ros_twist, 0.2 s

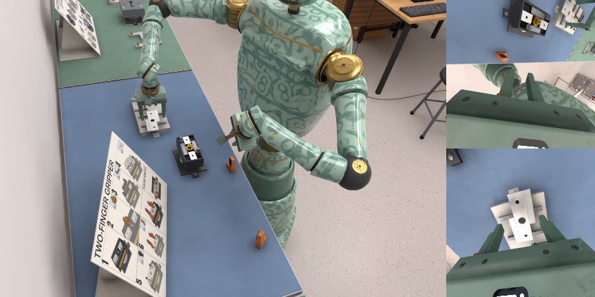R 409 -300 61, 0 1 -100, 92 -38 0, 74. L 328 92 201, -19 -53 -82, -28 -78 57, 25. Base. Camera 948 716 1040, -47 -52 -71, -78 62 7

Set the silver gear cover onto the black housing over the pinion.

right_twist: {linear: {x: 0.006, y: -0.004, z: -0.024}, angular: {x: 0.00, y: 0.00, z: 0.00}}
right_gripper: {position: 0.074}
left_twist: {linear: {x: 0.000, y: 0.000, z: 0.000}, angular: {x: 0.00, y: 0.00, z: 0.00}}
left_gripper: {position: 0.025}
cmd_vel: {linear: {x: 0.000, y: 0.000}, angular: {z: 0.00}}
